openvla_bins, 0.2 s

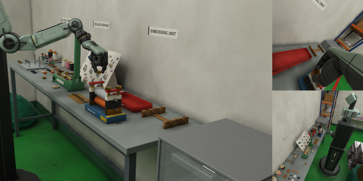R -197 -112 1585, 1 96 28, 90 11 -41, 12, tips 19 33 149, 21 75 150, 8 54 76, -13 51 68. Base. Camera 534, 3 -96 -26

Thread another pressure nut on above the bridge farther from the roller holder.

138 135 118 126 127 132 0 128 128 128 128 128 128 128 128 128 128 128 128 128 128 128
